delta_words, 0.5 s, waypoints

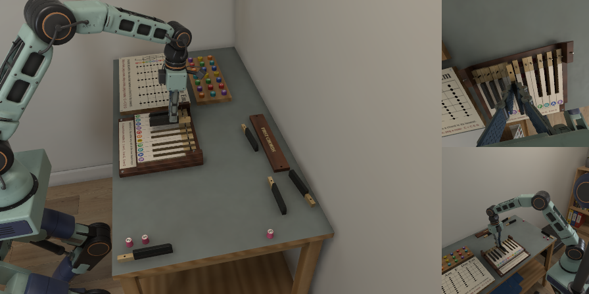R -169 741 1015, -13 99 -3, 23 0 -97, 10. Base. Camera 839, -1 66 75, 100 1 0

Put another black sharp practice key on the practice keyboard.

R left 1 down 4 near 2 cw 1 close 10 B500500500
